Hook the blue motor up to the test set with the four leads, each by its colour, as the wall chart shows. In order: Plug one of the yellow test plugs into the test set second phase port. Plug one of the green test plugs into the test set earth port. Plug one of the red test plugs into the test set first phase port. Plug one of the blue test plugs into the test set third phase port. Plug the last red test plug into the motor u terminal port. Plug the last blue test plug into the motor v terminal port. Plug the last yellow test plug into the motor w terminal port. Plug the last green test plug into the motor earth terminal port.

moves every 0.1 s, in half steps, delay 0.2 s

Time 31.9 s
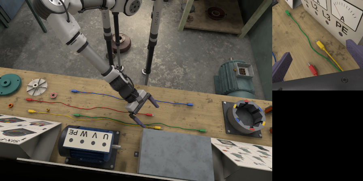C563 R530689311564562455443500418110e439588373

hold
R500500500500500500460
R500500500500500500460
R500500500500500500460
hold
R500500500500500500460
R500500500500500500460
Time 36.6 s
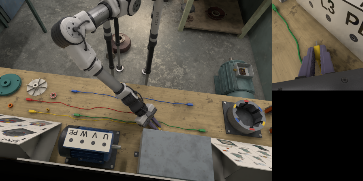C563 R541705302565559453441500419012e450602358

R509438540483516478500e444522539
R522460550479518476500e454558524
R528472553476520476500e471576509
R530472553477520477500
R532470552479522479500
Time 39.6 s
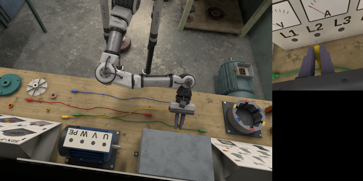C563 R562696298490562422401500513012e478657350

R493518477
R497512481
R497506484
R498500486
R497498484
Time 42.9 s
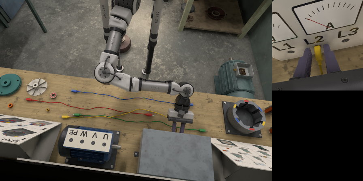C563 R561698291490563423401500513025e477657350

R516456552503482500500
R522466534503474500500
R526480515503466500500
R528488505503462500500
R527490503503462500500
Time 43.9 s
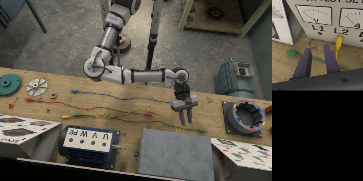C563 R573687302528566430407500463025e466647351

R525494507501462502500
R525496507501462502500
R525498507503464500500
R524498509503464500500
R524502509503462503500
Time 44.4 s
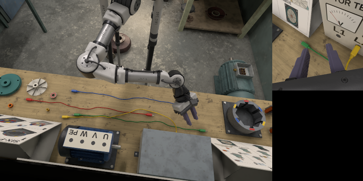C563 R580685304551568447428500430034e461640351

R524516506503464503500
R527530503501470502500
R521538500500478500500
R516538497500486500500
R506526498
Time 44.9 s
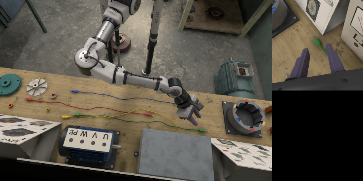C563 R586690306562570464450500413034e464634349

hold
hold
R500500500
R504502499
R515514492
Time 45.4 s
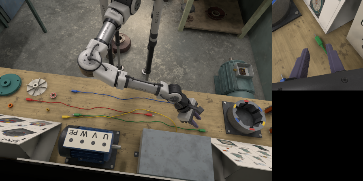C563 R587694305564570467454500411034e465635349

R527526485500502500500
R535534480
R540536479501502502500
R532534482
R524530487500502500500
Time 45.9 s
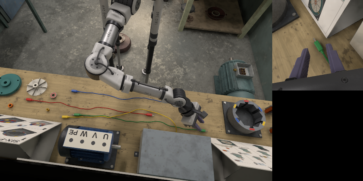C563 R595701301563570467453500412034e474639346

R516526491
R513524494
R507516496
hold
hold
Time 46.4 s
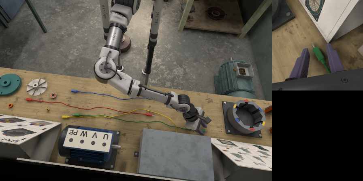C563 R599708299562571466452500412034e479644345

hold
R499508498499502498500
R499516498499504498482
R500512500
hold
hold
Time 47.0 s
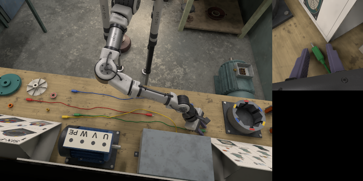C563 R599710299562570465451500413034e479646346

hold
R500502500
R500502500500500500492
R500502500500500500492
R500502500500500500494
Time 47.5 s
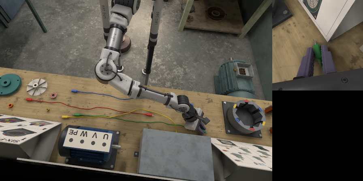C563 R599710299562570465451500413013e479646346

R500502500500500500494
R500498500500500500494
R494478502501502502500
R488454505500506500500
R477430507500514500500
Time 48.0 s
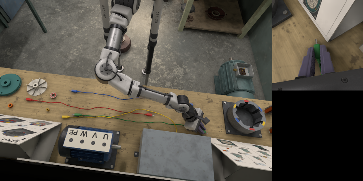C563 R599708299562570464450500413012e478645346

R465422509500520500500
R450440509500526500500
R434466507500532500500
R429482506500536500500
R429488506501538502500
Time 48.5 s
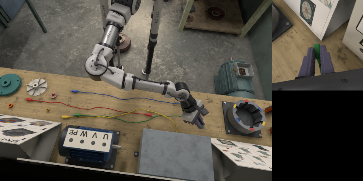C563 R587692301554570452434500425012e468642349

R429492506501538502500
R427494508500536500500
R427498508500536500500
R427502508501538502500
R426506509501538502500
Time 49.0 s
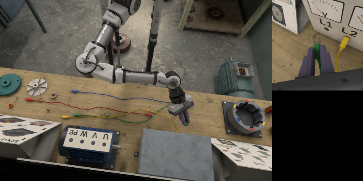C563 R568690304535570437412500452012e458646354

R426508509500536500500
R427512511500536500500
R427516511501538502500
R427518511501536502500
R430520508501536502500
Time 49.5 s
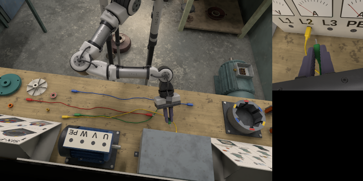C563 R547692306511570429401501485012e452651360

R442524497501532502500
R456526483500524500500
R474526470500516500500
R487522466500510500500
R496512477
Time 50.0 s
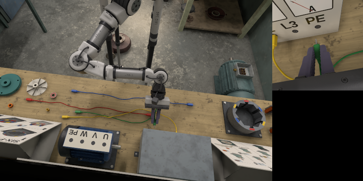C563 R533698304493570429401500511012e449656364

R499502493498502501500
hold
hold
R498504489
R497506479497500500500
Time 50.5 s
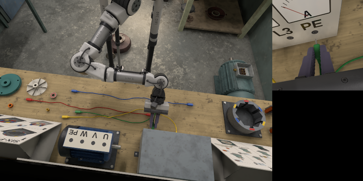C563 R533700301491570429401500513012e450656363

R497504479
R497502481497498500500
R498500483
R497500484
hold
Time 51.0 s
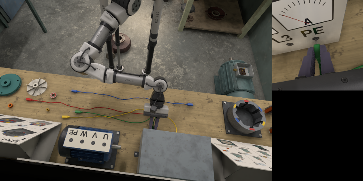C563 R532700297491568428401500512012e450655363

hold
R500502497
hold
R499502496
R499502490
R497502481
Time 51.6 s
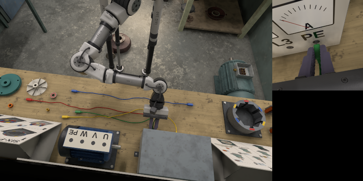C563 R532700295491568427401500512012e451655363

R497502476
R496502471
R497502479496500501500
R497502479490500501500
R497504479490500501500
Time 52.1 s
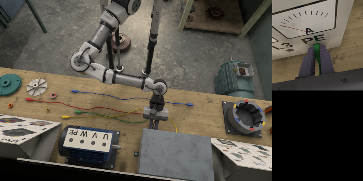C563 R532700294491569428401500512012e451655362

R499504480490500501500
R499502490496500498500
R500500500502500499500
R500500503503500500500
hold
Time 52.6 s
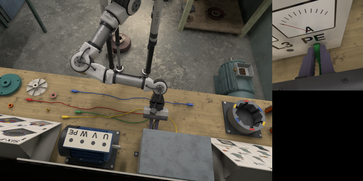C563 R532700294491568427401500513012e451655362

hold
R501500502502500499513
hold
hold
hold
hold
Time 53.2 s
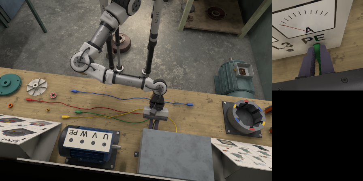C563 R532700294491568428401500512025e451655363

hold
R500498503
R501484520497498500500
R503468537493496501500
R504456550489490502500
R501454550483482502500
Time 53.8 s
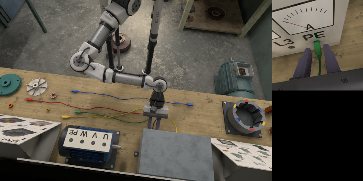C563 R532697298492567426401500511025e449654363

R496466535480476501500
R492480515479470500500
R490486506480468499500
R488486508483466496500
R489486509486464496500
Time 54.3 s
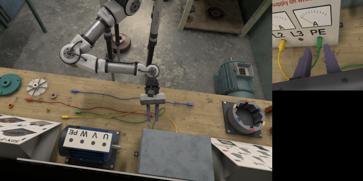C563 R531688306510553416401500488025e437648372

R488488511486464496500
R489490512489464496500
R488492513493462495500
R486492515497460497500
R485492516499462498500
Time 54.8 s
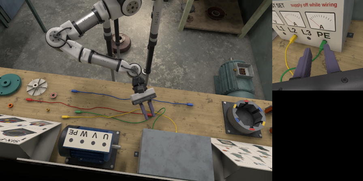C563 R528685309541542419411500455025e422638388

R486492515501462502500
R488494516503462503500
R486496517505462506500
R483498517508462506500
R485500516509464511500
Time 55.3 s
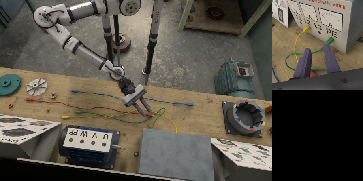C563 R524684314565545439432499427025e417619395

R486500517509464513500
R486500517510466515500
R483502517510468518500
R482502516509468519500
R483506514507468520500
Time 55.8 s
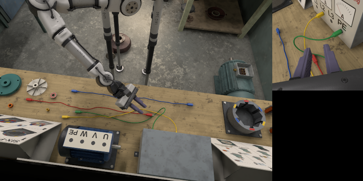C563 R520684318574558467459500409025e424596389

R489520512506470522500
R495534510504472520500e540478460
R502542506503478516500e524508463
R508542503502486509500e512524468
R507528502501492504500e506518479
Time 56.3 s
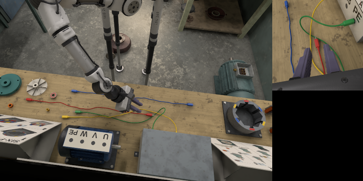C563 R517690321569572489484500401025e434587380

Re502506493
hold
hold
R514514498e502514490
R531528496e506528476
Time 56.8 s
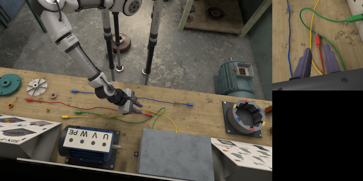C563 R518693322568573492488500401025e435590377

R541536496e514532467
R541538499e519528464
R534536499e519524470
R524530497e514522477
R517528498e513520481
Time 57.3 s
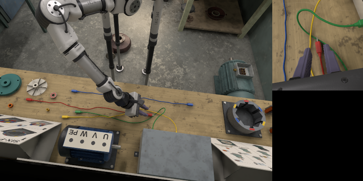C563 R528702321568573492488500401025e439598369

R514526498e510518484
R508516501e503514492
R503506500e499504498
Re500498500
hold
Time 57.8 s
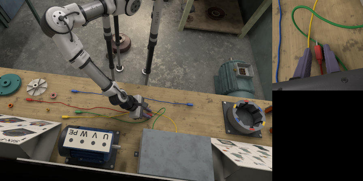C563 R531708321568573492488500401025e440602366

hold
R500504500
R500510500
R500512500
R500510500
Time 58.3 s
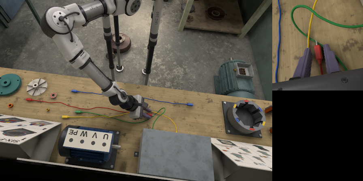C563 R531709321568573492488500401025e441602366

R500508500
R500508500500500503500
R500508500500500503475
hold
hold
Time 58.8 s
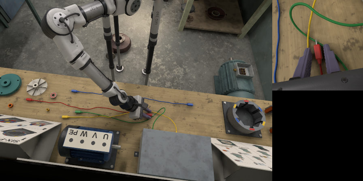C563 R531709321567574492488500401025e441603365

hold
hold
hold
R499492498500502500500
R493466501500506497500
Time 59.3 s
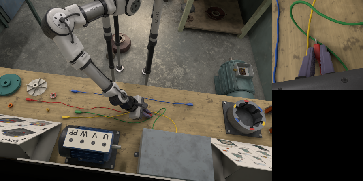C563 R531710321567574492488500401012e441603365

R492438499500514494500
R495422497499522493500
R512430489496530490500
R532456485497534487500
R545478482497536487500
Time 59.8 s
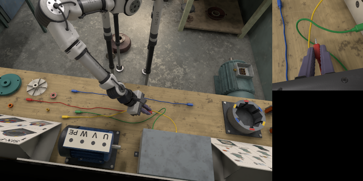C563 R530695320568570480472500404012e437593373

R550486481496536490500
R550488481495538491500
R550490481495538494500
R548492482496538495500
R547494480496538495500e543522458
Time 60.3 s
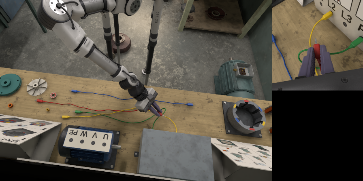C563 R543690314563562454441500419012e443594366

R545498482496538498500e541536456
R544500483498538501500e557530453
R544502483501540502500e573522450
R546504483501540502500e579520450
R545506485503538503500e585522455
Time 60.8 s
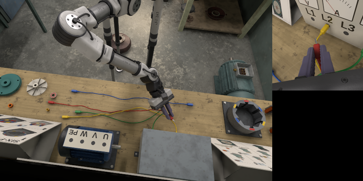C563 R556690309543561433416500446012e458600354

R544508483505538503500e588520461
R543512486507538502500
R545514487507538502500
R543516489510538502500
R542516490513536502500
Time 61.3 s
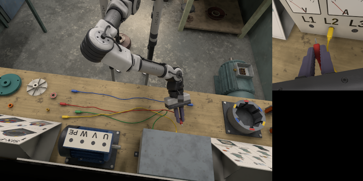C563 R568692305517565426402501479012e481607344

R538518486513534502500
R528522478511530501500
R515524468508524501500
R504524462504516499500
R499518469502510499500
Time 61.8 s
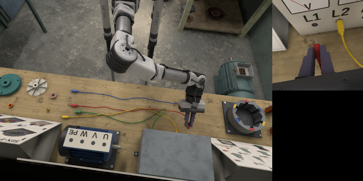C563 R576698300494573432400500508012e499616341

R498508486
hold
hold
hold
R498498486498500501500
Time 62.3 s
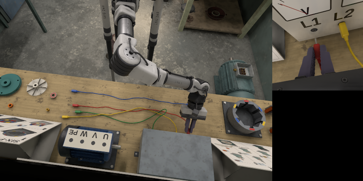C563 R576700296491573432401500513012e500618340

R497496476496500501500e503496500
R496498477e503494500
R497500481
R498500483
R498500486
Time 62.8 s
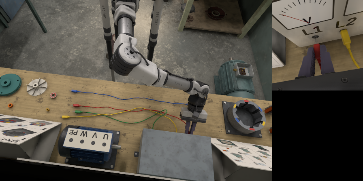C563 R575700291491572431401500513012e500617340

R499500487
R499500490497500500500
hold
hold
R498498489
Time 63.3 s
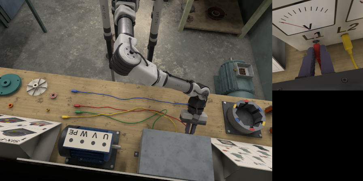C563 R575700290491572431401500513012e500618340

R499498480
R496498474499500498500
R496500471
R497500476494500500500
R499500477490500501500
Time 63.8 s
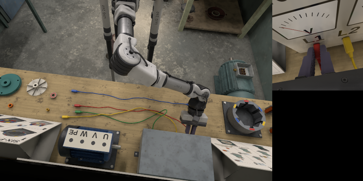C563 R575700288491573432401500513012e500618340

R497502476487500501500
R497502479
R498500489497500500500
R500498500502500499500
R500498500502500499500
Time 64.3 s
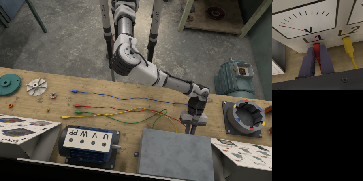C563 R575700288491571430401500513012e500618340

R500498500
hold
hold
R500498500500500500513
hold
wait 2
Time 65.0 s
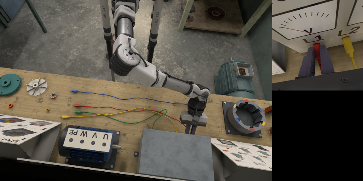C563 R575700288491572432401500513012e499618340

hold
hold
R502494511498498501500
R504478531e498478501
R505460546500492500500e487462503
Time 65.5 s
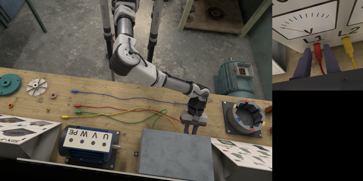C563 R575699289491572431401500512025e499618340

R506448553500482500500
R501450544500474500500
R498460525500468500500
R496472511501464502500
R495476510501460502500
